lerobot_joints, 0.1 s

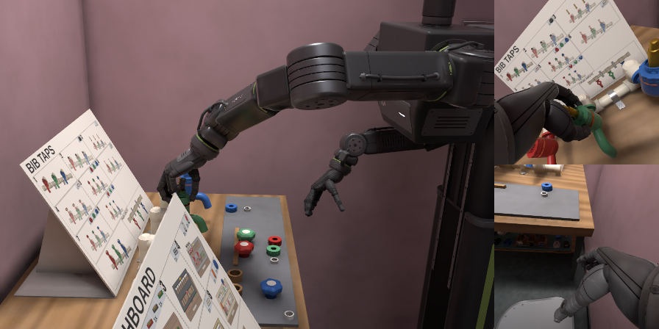R joints -54 3 10 136 24 -55 31, 207 -197 -24, -3 54 -84, 84 -44 -31, 81, tips 13 -10 103, 18 89 104, 3 90 105, -11 90 102, -24 88 86. L joints 95 18 -119 87 55 -55 89, 599 41 124, -1 -1 -100, -100 -1 1, 34, tips 13 -15 104, 20 -61 106, 5 -63 105, -8 -34 54, -18 -33 48. Torso joints 759. Camera 573 1099 570, -11 -94 -33, -99 10 3
{"right_j1.pos": -54.0, "right_j2.pos": 2.5, "right_j3.pos": 9.8, "right_j4.pos": 135.9, "right_j5.pos": 24.0, "right_j6.pos": -54.8, "right_j7.pos": 30.6, "right_grip.pos": 100, "right_thumb_x.pos": 12.6, "right_thumb_y.pos": -10.4, "right_thumb_z.pos": 103.3, "right_index_x.pos": 17.7, "right_index_y.pos": 89.0, "right_index_z.pos": 104.3, "right_middle_x.pos": 3.3, "right_middle_y.pos": 89.6, "right_middle_z.pos": 105.3, "right_ring_x.pos": -10.5, "right_ring_y.pos": 89.9, "right_ring_z.pos": 102.2, "right_little_x.pos": -23.7, "right_little_y.pos": 87.8, "right_little_z.pos": 85.8, "left_j1.pos": 95.0, "left_j2.pos": 17.9, "left_j3.pos": -118.9, "left_j4.pos": 86.8, "left_j5.pos": 55.4, "left_j6.pos": -54.6, "left_j7.pos": 89.0, "left_grip.pos": 43, "left_thumb_x.pos": 12.9, "left_thumb_y.pos": -15.3, "left_thumb_z.pos": 104.5, "left_index_x.pos": 20.1, "left_index_y.pos": -61.5, "left_index_z.pos": 105.6, "left_middle_x.pos": 5.2, "left_middle_y.pos": -63.1, "left_middle_z.pos": 105.2, "left_ring_x.pos": -7.9, "left_ring_y.pos": -33.7, "left_ring_z.pos": 53.5, "left_little_x.pos": -17.9, "left_little_y.pos": -33.5, "left_little_z.pos": 47.7, "t1.pos": 758.9}

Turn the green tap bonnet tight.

{"right_j1.pos": -53.9, "right_j2.pos": 2.6, "right_j3.pos": 9.8, "right_j4.pos": 135.7, "right_j5.pos": 24.0, "right_j6.pos": -54.7, "right_j7.pos": 30.6, "right_grip.pos": 100, "right_thumb_x.pos": 12.5, "right_thumb_y.pos": -10.3, "right_thumb_z.pos": 103.3, "right_index_x.pos": 17.8, "right_index_y.pos": 89.0, "right_index_z.pos": 104.3, "right_middle_x.pos": 3.3, "right_middle_y.pos": 89.6, "right_middle_z.pos": 105.3, "right_ring_x.pos": -10.6, "right_ring_y.pos": 89.9, "right_ring_z.pos": 102.2, "right_little_x.pos": -23.7, "right_little_y.pos": 87.8, "right_little_z.pos": 85.8, "left_j1.pos": 92.7, "left_j2.pos": 9.3, "left_j3.pos": -116.7, "left_j4.pos": 78.5, "left_j5.pos": 60.5, "left_j6.pos": -74.6, "left_j7.pos": 111.8, "left_grip.pos": 23, "left_thumb_x.pos": 13.0, "left_thumb_y.pos": -17.3, "left_thumb_z.pos": 104.5, "left_index_x.pos": 20.2, "left_index_y.pos": -55.5, "left_index_z.pos": 105.6, "left_middle_x.pos": 5.8, "left_middle_y.pos": -64.1, "left_middle_z.pos": 105.7, "left_ring_x.pos": -8.0, "left_ring_y.pos": -33.4, "left_ring_z.pos": 55.4, "left_little_x.pos": -17.4, "left_little_y.pos": -32.8, "left_little_z.pos": 50.0, "t1.pos": 759.6}
